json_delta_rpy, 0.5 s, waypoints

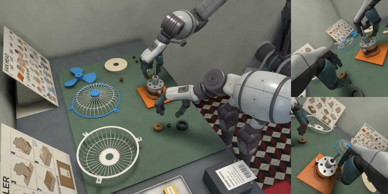R 553 -169 109, 0 -1 -100, 100 2 0, 9, tips 21 36 152, 25 79 155, 9 54 84. L 582 84 103, 17 -12 -98, -82 53 -21, 44, tips 21 -26 153, 34 -90 154, 9 -90 154. Base. Camera 943 701 844, -28 -68 -68, -92 40 -2

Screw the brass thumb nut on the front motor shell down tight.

{"right": {"position": {"x": 0.6, "y": 0.1, "z": -0.4}, "rotation": {"roll": 1.3, "pitch": -0.1, "yaw": 12.8}, "grip": 0.02, "thumb": {"thumb_x": 0.4, "thumb_y": 8.0, "thumb_z": -1.3}, "index": {"index_x": 0.0, "index_y": -9.2, "index_z": -2.3}, "middle": {"middle_x": 0.0, "middle_y": 0.6, "middle_z": 6.2}}, "left": {"position": {"x": 0.3, "y": 0.1, "z": -0.6}, "rotation": {"roll": 0.1, "pitch": 0.2, "yaw": 0.0}, "thumb": {"thumb_x": -0.1, "thumb_y": 0.0, "thumb_z": 0.0}, "middle": {"middle_x": 0.0, "middle_y": 0.1, "middle_z": 0.0}}, "base": {"forward": 0.1, "left": 0.1, "turn_left": 0.0}}
